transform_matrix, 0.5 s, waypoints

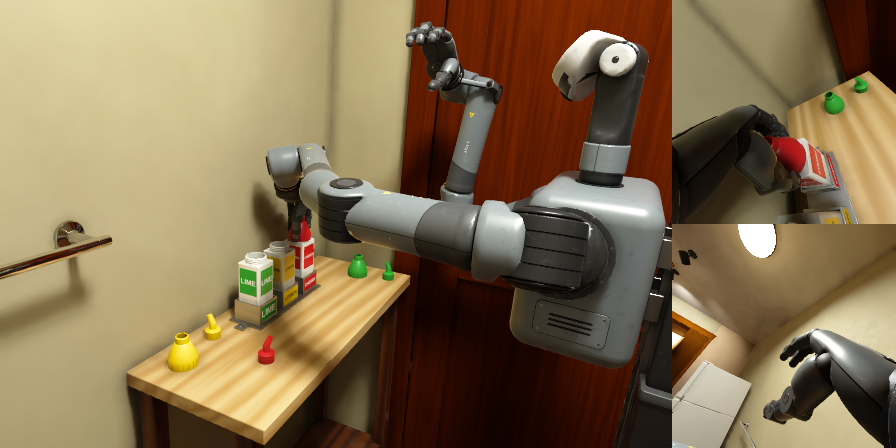R 368 -41 572, -4 95 -32, 12 32 94, 68, tips 17 4 124, 27 89 125, 6 89 125, -16 89 121. L 698 -87 159, 0 0 -100, -39 92 0, 49, tips 17 -14 123, 27 -80 125, 6 -80 125, -15 -74 121. Base. Camera 18 837 521, 51 -82 -28, -84 -54 4
right matrix: -0.992 0.117 -0.042 0.368 -0.002 0.323 0.946 -0.041 0.124 0.939 -0.320 0.572; gripper: 0.068; thumb: 0.017 0.004 0.124; index: 0.027 0.089 0.125; middle: 0.006 0.089 0.125; ring: -0.016 0.089 0.121
left matrix: -0.920 -0.393 0.000 0.698 -0.393 0.920 -0.002 -0.087 0.001 -0.002 -1.000 0.159; gripper: 0.049; thumb: 0.017 -0.014 0.123; index: 0.027 -0.080 0.125; middle: 0.006 -0.080 0.125; ring: -0.015 -0.074 0.121
base: 0.000 0.000 0.000

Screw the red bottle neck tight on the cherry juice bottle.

right matrix: -0.992 0.116 -0.042 0.367 -0.002 0.323 0.946 -0.040 0.124 0.939 -0.320 0.573; gripper: 0.069; index: 0.028 0.088 0.125; ring: -0.017 0.089 0.121
left matrix: -0.918 -0.397 0.002 0.697 -0.397 0.918 0.001 -0.086 -0.002 0.000 -1.000 0.159; gripper: 0.035; thumb: 0.016 -0.018 0.123; index: 0.027 -0.078 0.125; middle: 0.006 -0.079 0.125
